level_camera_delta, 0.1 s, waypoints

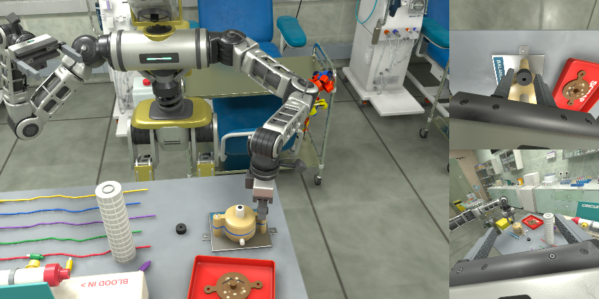R -422 468 956, 77 13 -63, -63 -1 -78, 110. L 84 775 758, 0 100 0, -13 0 -99, 39. Camera 867, -1 61 79, 100 2 0

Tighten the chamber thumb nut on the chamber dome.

R501500500 L500501500500415500500
